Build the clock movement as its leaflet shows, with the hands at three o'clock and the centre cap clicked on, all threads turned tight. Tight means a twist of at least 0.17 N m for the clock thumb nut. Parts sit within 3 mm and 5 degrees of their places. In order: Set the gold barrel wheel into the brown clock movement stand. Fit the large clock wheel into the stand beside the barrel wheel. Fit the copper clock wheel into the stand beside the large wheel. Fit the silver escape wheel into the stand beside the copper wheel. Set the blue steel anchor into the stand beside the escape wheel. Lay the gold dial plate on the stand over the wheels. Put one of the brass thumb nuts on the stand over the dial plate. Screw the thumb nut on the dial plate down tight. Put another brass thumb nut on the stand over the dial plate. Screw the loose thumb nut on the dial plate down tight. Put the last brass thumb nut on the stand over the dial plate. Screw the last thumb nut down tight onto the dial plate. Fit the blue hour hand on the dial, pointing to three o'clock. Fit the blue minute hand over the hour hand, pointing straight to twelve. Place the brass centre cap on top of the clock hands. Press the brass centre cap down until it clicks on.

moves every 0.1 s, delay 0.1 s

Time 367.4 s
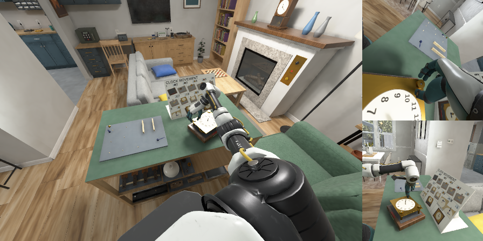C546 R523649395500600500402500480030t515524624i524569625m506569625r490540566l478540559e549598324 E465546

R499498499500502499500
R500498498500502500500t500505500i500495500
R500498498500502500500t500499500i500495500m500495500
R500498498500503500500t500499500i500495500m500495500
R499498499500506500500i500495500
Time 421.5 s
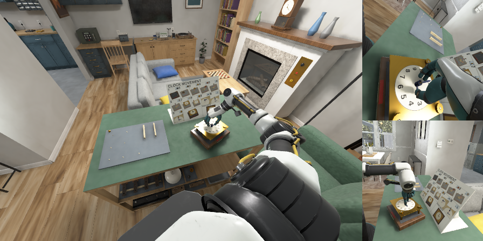C546 R551648383500600500400500496030t514524624i523569625m506569625r490540566l479539559e586587309 E465546

R499498499500504500500
R499498498500508500500
hold
R500498498500503500500
hold
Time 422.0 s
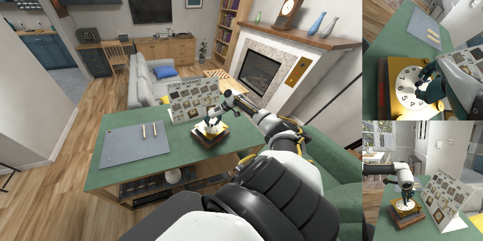C546 R551648383500600500400500504030t514524624i523569625m506569625r490540566l479539559e588584308 E465546

hold
R499499499501503500500
R500499499501505500500
R500498499500504500500
hold
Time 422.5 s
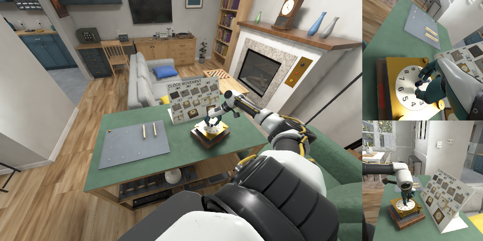C546 R551648383500600501400500508030t514524624i523569625m506569625r490540566l479539559e590583307 E465546

hold
hold
R499495499
R499491498500501500500
R497486499499503499500
R494483500497507498500
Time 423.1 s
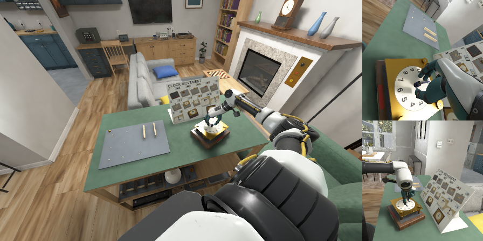C546 R551646383501600500401501510030t514524624i523569625m506569625r490540566l479539559e591580307 E465546

R485481503494517497500
R477481506491527496500
R468480510490534498500
R462477514490538500500
R457480517492541503500
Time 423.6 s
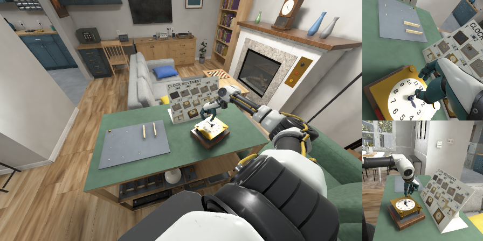C546 R541637386501599486412508547030t514524624i523569625m506569625r490540566l479539559e590580308 E465546

R454486520494543505500
R452495521496544509500
R451500523498544513500
R452499523500543518500
R455494521502540520500
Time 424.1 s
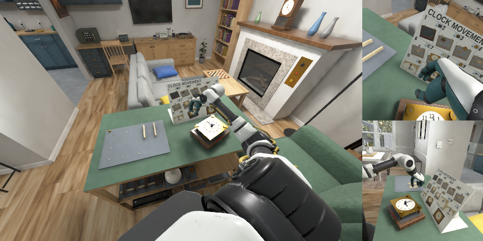C546 R514633399469594488474504597030t514524624i523569625m506569625r490540566l479539559e569605309 E465546

R466491515502531517500
R478491509502521513500
R490494504501510507500
hold
R499499499500501500500
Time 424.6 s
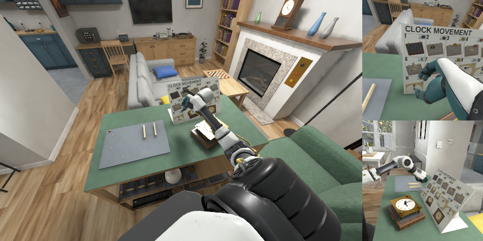C546 R504629405450587503506500600030t514524624i523569625m506569625r490540566l479539559e558613308 E465546

hold
hold
hold
B502502503
B508509512
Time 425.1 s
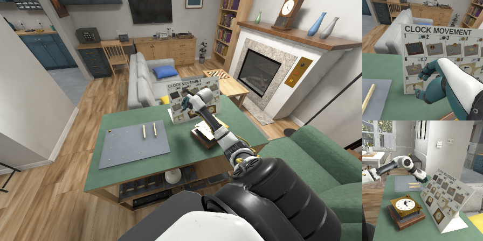C546 R503629405450587504507500600030t514524624i523569625m506569625r490540566l479539559e557613308 E465546

B517519525
B525530538
B532539548
B537545556
B538547559
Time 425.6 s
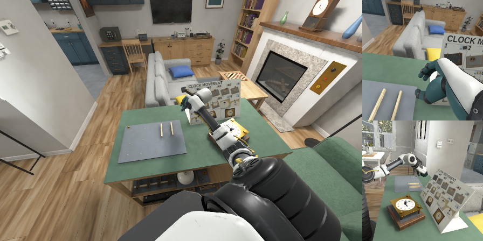C546 R502629404450587503507500600030t514524624i523569625m506569625r490540566l479539559e556613307 E465546

B537548559
B534544554
B530537548
R503498498 B523528536
B515518524
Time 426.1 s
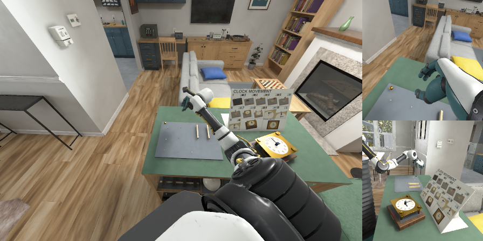C546 R505630404451587504507500600030t514524624i523569625m506569625r490540566l479539559e561613307 E465546

B506507510
hold
hold
hold
hold
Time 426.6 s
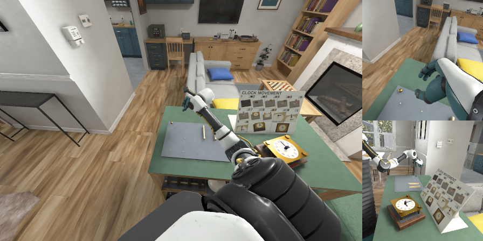C546 R504630405450587504507500600030t514524624i523569625m506569625r490540566l479539559e557613308 E465546

hold
hold
hold
hold
R498501499500500498500t501501500i500499500
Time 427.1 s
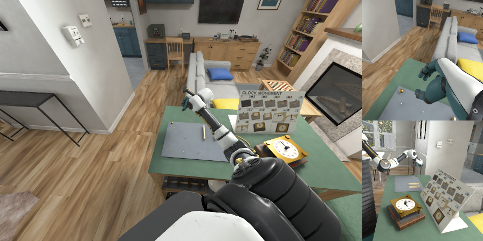C546 R504630405450587503507500600030t514524624i523569625m506569625r490540566l479539559e558613307 E465546

R493506499500500496500t501505499i500497499m500498499r500501499l500500499
R485513500500500492500t501500500i501500500m500501500r499500500l501500500
R480519501500500489500t500504500i500498500m500499500r500500499
R477524501499500486500t500506499i500497500m500497500r500500497l501501498
R476526501499500485500l501500497
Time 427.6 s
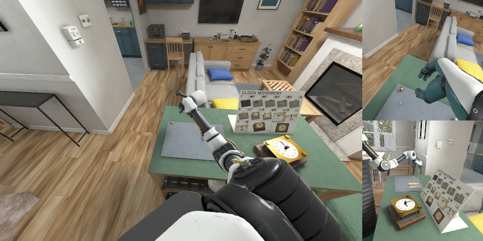C546 R497638406464593502507500600024t515529624i524566625m506568625r490540565l479539559e541618308 E465546

R476527501499500485500t500498500i500501500m501500500r500500501l500500501
R476527501500500484500t500495501l500500502
R476526501500500484500m500502501l500500502
R476526500500500485500l500500501
R480526500500500487500
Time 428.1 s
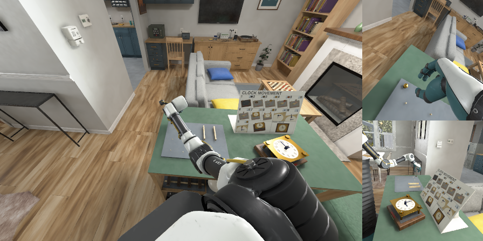C546 R487653407490599500506500600026t515527624i524567625m506568625r490540566l479539559e517617307 E465546

R484527500500500490500
R490527500500500494500
R496525499
R499520498
R500512498
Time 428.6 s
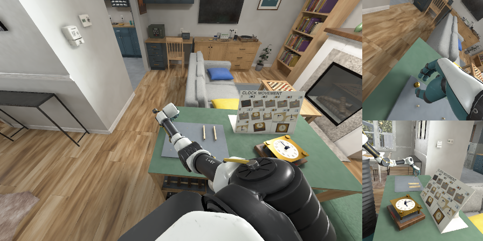C546 R483667407500600499506501600026t515527624i524567625m506568625r490540566l479539560e510615308 E465546

R500505498
R500500499
hold
hold
R499498499500501499500t500505500i500496500m500495500
hold
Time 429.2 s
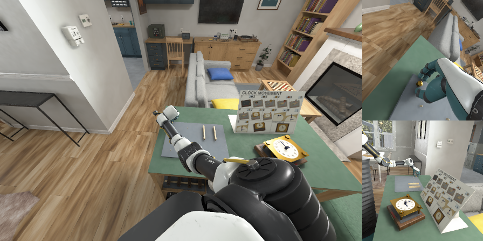C546 R483668407499600500506500600026t515527624i524567625m506568625r490540566l479539560e510615308 E465546

R498498499i500496500m500495500
Rt500504500i500495500m500495500
Rm500495500
Rt500503500i500495500m500495500
Rt500504500i500495500m500495500
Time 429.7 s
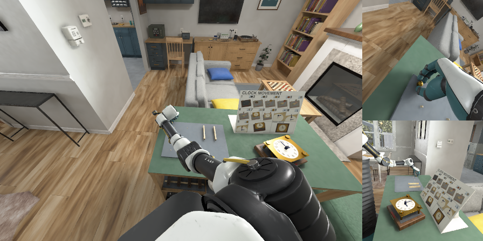C546 R482668408500600500507500600012t515533624i524560625m506559625r490540566l479539560e509614308 E465546

Rt500504500i500495500m500495500
Rt500501500i500498500m500499500
Rt500505498i499498499m500498498l500500499
Rt501510496i499497498m500496497r500500497l500500498
Rt501512496i499495498m500494497l501500497
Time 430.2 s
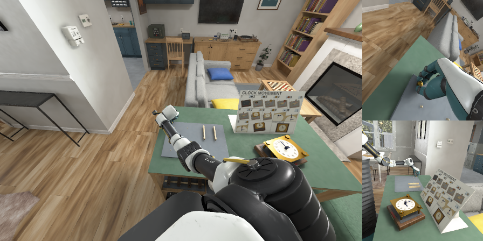C546 R482668408500600500507500600008t515534624i524557626m506557625r490540566l479539559e509614308 E465546

R500498499501500500500r500500497
Rr500500497l501501497
Rt500510497r500500497
R500494498r500500497l500500498
R500488498r500500497l500500498
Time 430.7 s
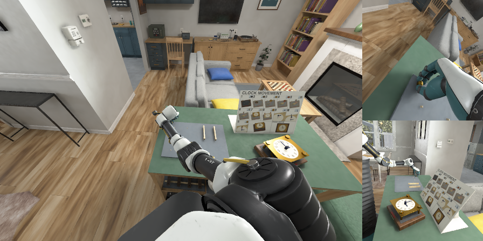C546 R482668408500600500507500600007t516535624i524557625m506556625r490540561l479540555e509614308 E465546

R504480498
R510472498500501500500r500501497l500501498
R524470498500503500500
R540474497500506500500
R554481495500508500500r499501499l500501499
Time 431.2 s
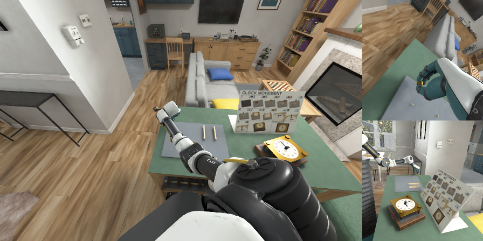C546 R489657407500600501510499600007t516535624i524557625m506556625r491541557l479541552e517617307 E465546

R561483494499509500500
R564483494499510500500
R564483494500510500500r500502499l500501499
R563484494500510500500
R565483494500510499500
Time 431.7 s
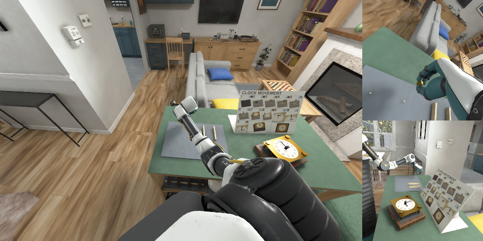C546 R516650405500600500525500597007t516535624i524557625m506556625r490542556l478542551e536620306 E465546

R564483495500509500500
R564483495500509500500
R562483494499509500500
R559484494499509500500
R549486496500508500500
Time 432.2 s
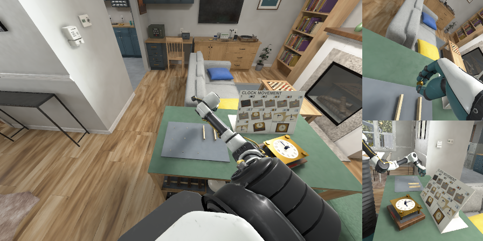C546 R552642401500600500542500591007t516535624i524557625m506556625r490543556l478542551e575605304 E465546

R534489497500505500500
R518493498500503499500
R506496499
hold
hold
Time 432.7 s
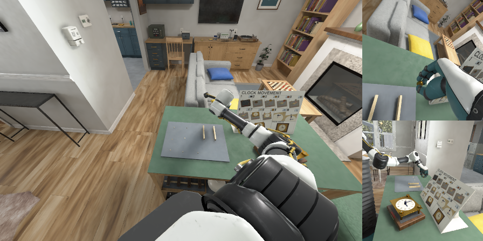C546 R565639400500600500548500588007t516535624i524557625m506556625r490543556l478542551e585596303 E465546

hold
hold
hold
B497501496
B488502484
B475505467
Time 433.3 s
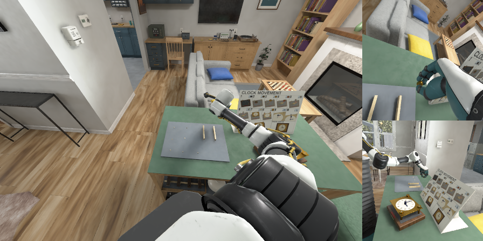C546 R565639400501600500548500588007t516535624i524557625m506556625r490543556l478542551e585596303 E465546

R503496494 B463508451
R505494491501500501500 B454511440
R502495493 B450512434
B449512434
B454510439
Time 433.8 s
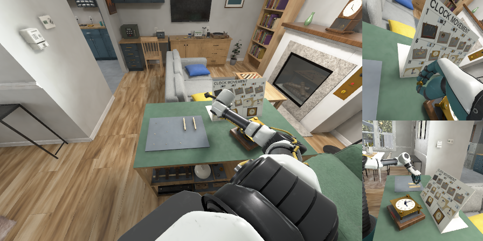C546 R565639400500600500548500588007t516535624i524557625m506556625r490543556l478542551e587595299 E465546

B461509448
B473506462
B485503479
hold
hold
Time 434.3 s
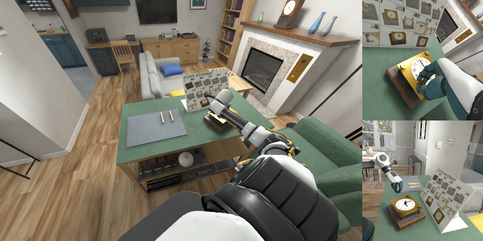C546 R564638402500600501548500588007t516535624i524557625m506556625r490543556l478542551e583597306 E465546

hold
hold
hold
hold
hold
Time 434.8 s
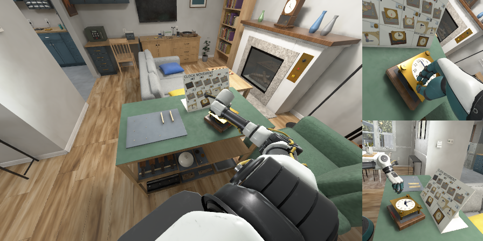C546 R565639400500600500548500588007t516535624i524557625m506556625r490543556l478542551e585595303 E465546

hold
hold
R501498503
R505496506
R511494511
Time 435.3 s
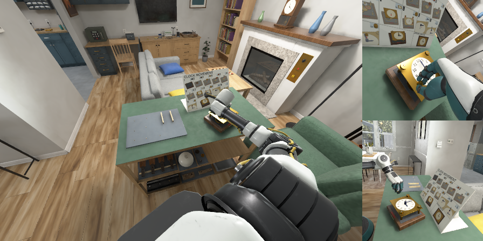C546 R566639401500600500548500588007t516535624i524557625m506556625r490543556l478542551e585595304 E465546

R516493517
R519492521
R519493523i498494498m500496498
R519494522
R517498519
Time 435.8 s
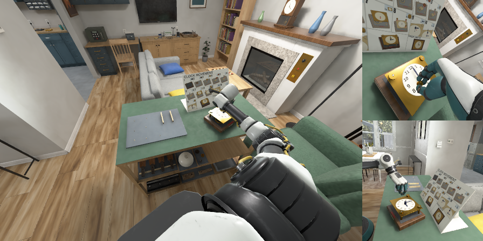C546 R575636411500600500548500588007t516535624i524557625m506556625r490543556l478542551e578596310 E465546

R513505514
R508512508
R503512503
R500508500
R500503498
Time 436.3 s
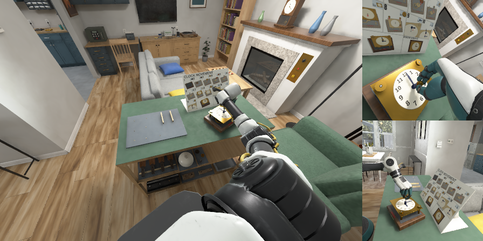C546 R580640417500600500548500588007t516535624i523557625m506557625r490543556l478542551e572597313 E465546

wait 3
R499498499
hold
hold
R499499498
R499500498
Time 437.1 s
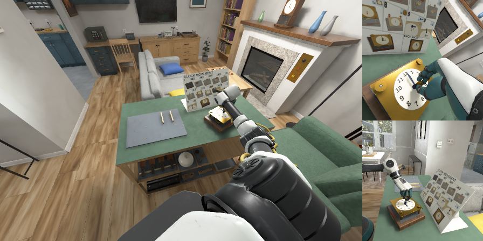C546 R580642417500600500548500588007t516535624i523557625m506557625r490543556l478542551e572598313 E465546

R499501498
R500501498
R500502498
R500502498
R499503498
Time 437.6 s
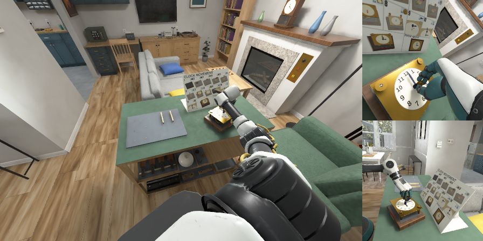C546 R580643417500600500548500588007t516535624i523557625m506556625r490543556l478542551e572598313 E465546

R500503498499500500500
hold
hold
hold
R500500498
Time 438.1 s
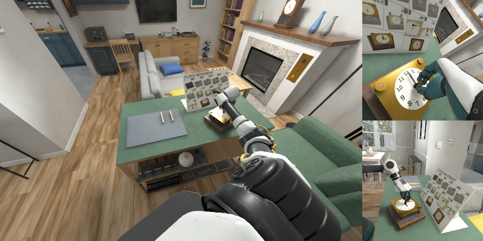C546 R580643417500600500548500588006t516535624i523557625m506556624r490543556l478542551e571599314 E465546

R501498498
R501497499
R501496499
R500495499
hold
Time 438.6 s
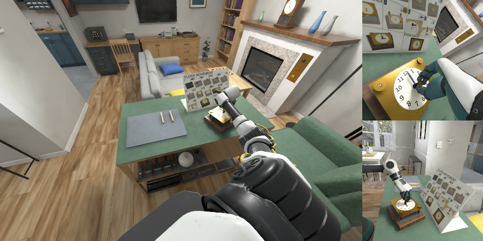C546 R580643417500600499548501588006t516535624i523557625m506556625r490543556l478542551e571598313 E465546

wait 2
R499498498
R498498498
R498499498
R498500498t499509497m499497499
R499501498
